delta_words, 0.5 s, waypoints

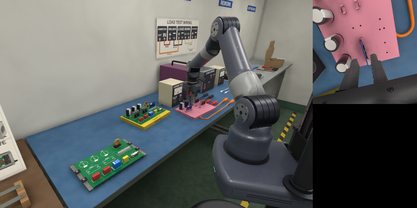R 222 449 1063, -1 100 0, 66 1 -75, 24. Base. Camera 540, 0 41 91, 100 -1 0

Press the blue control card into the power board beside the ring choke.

R right 4 down 5 away 4 tipaway 0 B500500500
